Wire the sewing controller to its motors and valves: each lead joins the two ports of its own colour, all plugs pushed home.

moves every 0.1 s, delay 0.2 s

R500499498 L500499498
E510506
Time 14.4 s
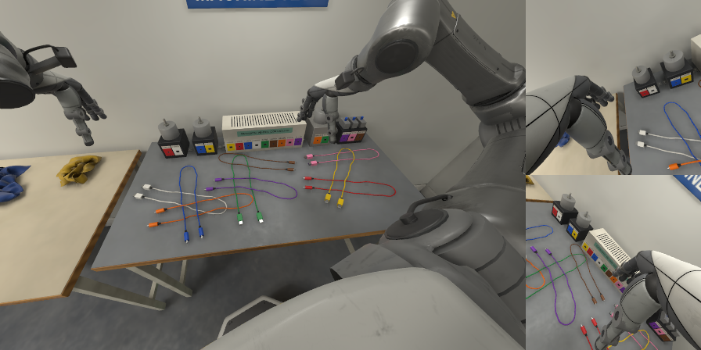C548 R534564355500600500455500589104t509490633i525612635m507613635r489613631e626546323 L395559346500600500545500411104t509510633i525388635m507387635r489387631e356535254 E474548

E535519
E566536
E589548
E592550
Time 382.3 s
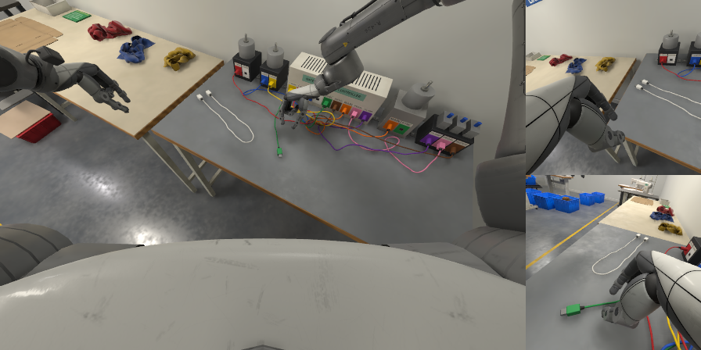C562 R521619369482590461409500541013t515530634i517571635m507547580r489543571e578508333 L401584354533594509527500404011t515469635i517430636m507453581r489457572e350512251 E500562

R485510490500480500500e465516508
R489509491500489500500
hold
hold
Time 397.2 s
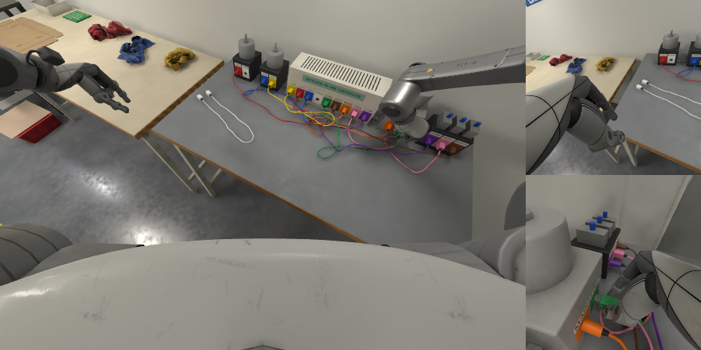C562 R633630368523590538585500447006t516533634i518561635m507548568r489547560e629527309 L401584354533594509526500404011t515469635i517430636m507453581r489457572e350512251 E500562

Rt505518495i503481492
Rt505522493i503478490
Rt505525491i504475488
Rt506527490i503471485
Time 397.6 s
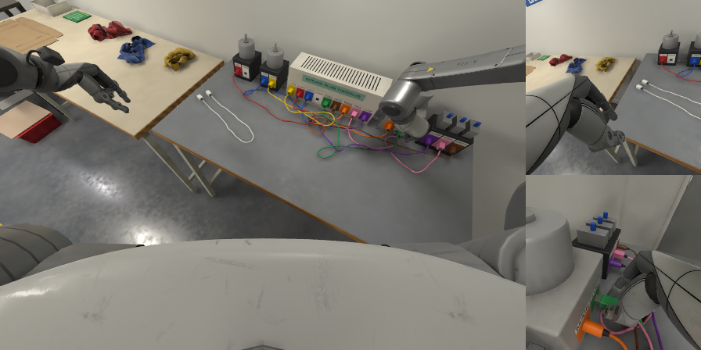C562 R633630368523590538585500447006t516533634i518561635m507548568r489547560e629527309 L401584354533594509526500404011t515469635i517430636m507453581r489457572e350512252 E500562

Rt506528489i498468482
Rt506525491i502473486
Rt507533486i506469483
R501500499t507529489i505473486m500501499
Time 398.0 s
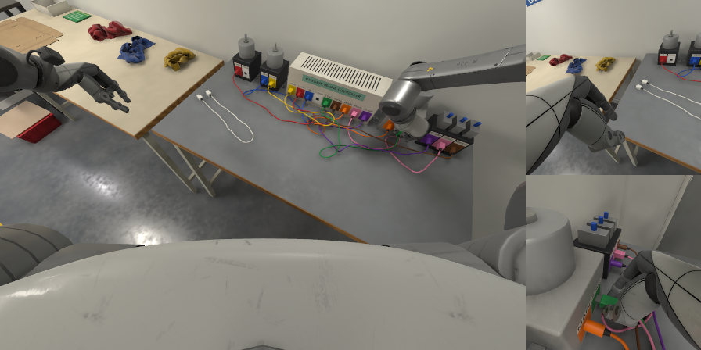C562 R633630368523590538585500447005t516533634i518560635m507548568r489547560e628527309 L401584354533594509526500404011t515469635i517430636m507453581r489457572e350512251 E500562

R502500501t506522493i503480491
R503499504t507523492i504478490
R504499506t507529489i505474487
R505500506t508534486i507469483m500499501
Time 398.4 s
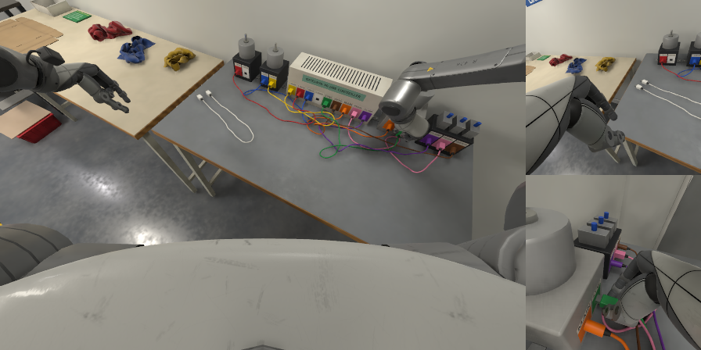C562 R633630369523590538585500447006t516533634i517561635m507549567r489547560e628527309 L401584354533594509526500404011t515469635i517430636m507453581r489457572e350512252 E500562

R506500507t508538483i508465480
R507500508t509542480i509462476
R506502507t509546476i510459472
R505503505t506546475i509460473
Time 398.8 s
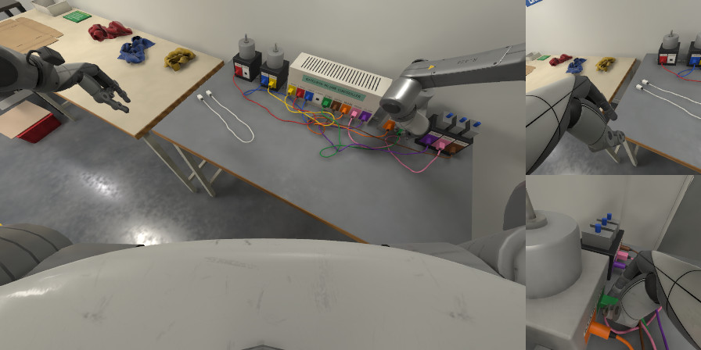C562 R634629371523590538585500447005t516533634i517560635m507548568r489547560e628528310 L401584354533594509526500404011t515469635i517430636m507453581r489457572e351512252 E500562

R505504504t506546475
R506505504t506545476
R505504501t506545476
R503502499t506544476
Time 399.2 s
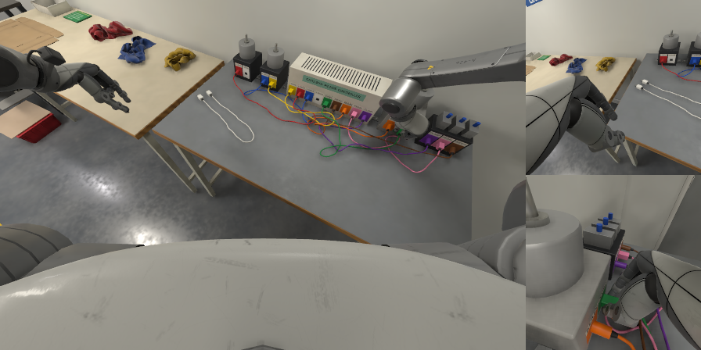C562 R635630372523590538585500448004t516535634i518561635m507548568r489547560e629528311 L401584354533594509527500404011t515469635i517430636m507453581r489457572e351512253 E500562

R502501498t506545476
R501500498t506545476
Rt506545476
Rt506544476
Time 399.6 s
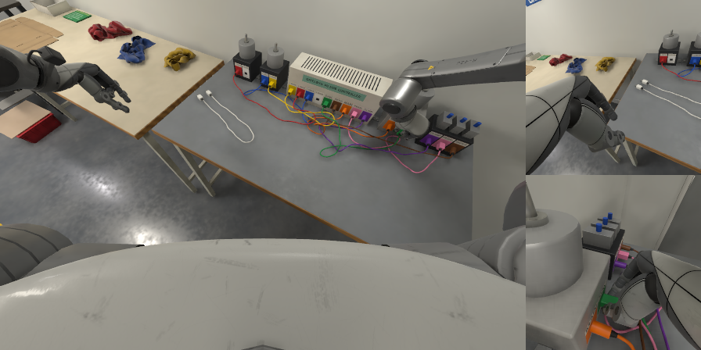C562 R634630371523590538585500448004t516535634i518561635m507548568r489547560e628528310 L401584354533594509526500404011t515469635i517430636m507453581r489457572e350512252 E500562

Rt506544476
Rt506544476
Rt505539481i507463479
Rt502518494i503483493
Rt500499500i500501500
hold
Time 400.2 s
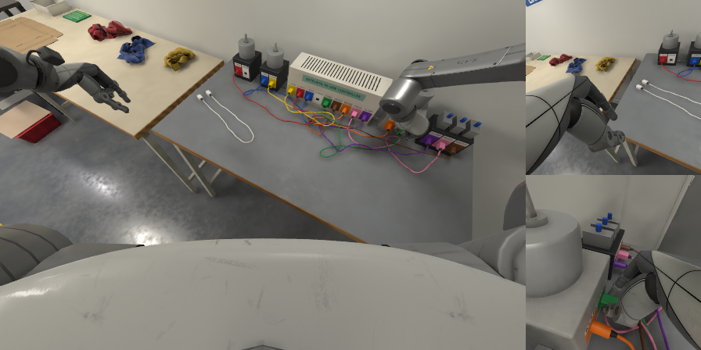C562 R634629370523590538585500447004t516534634i518561635m507548568r489547560e628528310 L401584354533594509526500404011t515469635i517430636m507453581r489457572e350512251 E500562

Ri499501500
Rt500501500i499501500
Rt500500499i499502500
Rt499497499i499506500m500500502r500499502
Ri499506500m500499505r500498505
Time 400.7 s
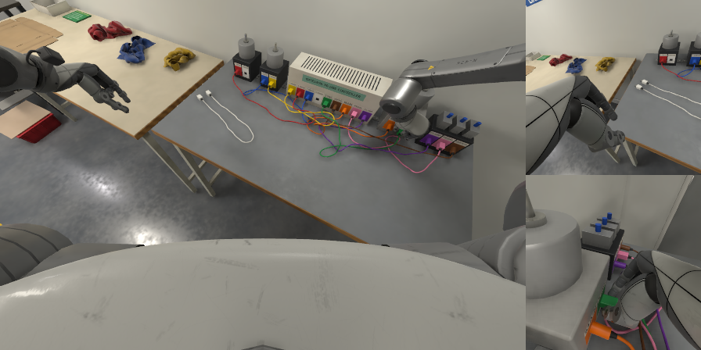C562 R634630370523590538585500447009t515531634i517563635m507548568r489547560e628528310 L401584354533594509526500404011t515469635i517430636m507453581r489457572e350512251 E500562

Rt500499500m500499504r500499505
Rt500501501i500503501m499499507r500499506
Rm499500505r500499506
Ri500501500
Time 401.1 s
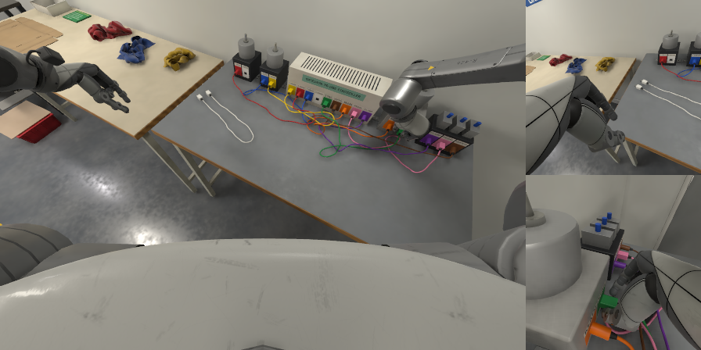C562 R634630370523590538585500447014t515529633i517570635m508547572r489546564e628528310 L401584354533594509526500404011t515469635i517430636m507453581r489457572e350512251 E500562

Rm500500502r500498504
R500499498m500500502r500499502
R499497497m500500502
R498495496m500500502
